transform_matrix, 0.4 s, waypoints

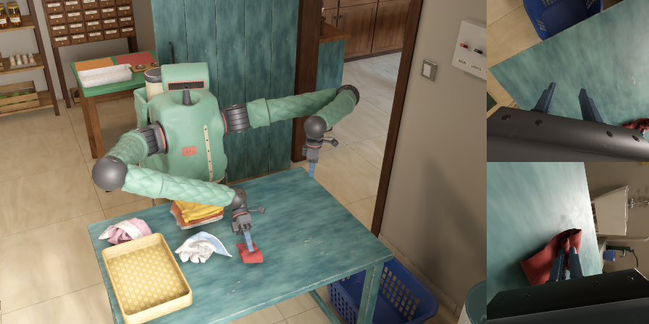R 758 -65 31, 81 -14 -58, 56 -12 82, 8. L 594 324 161, 0 0 -100, 76 -65 0, 44. Base. Camera 1937 -736 1282, -74 40 -54, 48 87 -1
right matrix: 0.184 0.564 0.805 0.758 0.983 -0.119 -0.141 -0.065 0.017 0.817 -0.576 0.031; gripper: 0.008
left matrix: 0.647 0.763 0.003 0.594 0.763 -0.647 0.001 0.324 0.003 0.001 -1.000 0.161; gripper: 0.044
base: 0.000 0.000 0.000

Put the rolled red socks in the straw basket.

right matrix: 0.178 0.540 0.823 0.756 0.984 -0.097 -0.150 -0.065 -0.001 0.836 -0.549 0.028
left matrix: 0.647 0.763 0.002 0.594 0.763 -0.647 0.001 0.324 0.003 0.001 -1.000 0.161
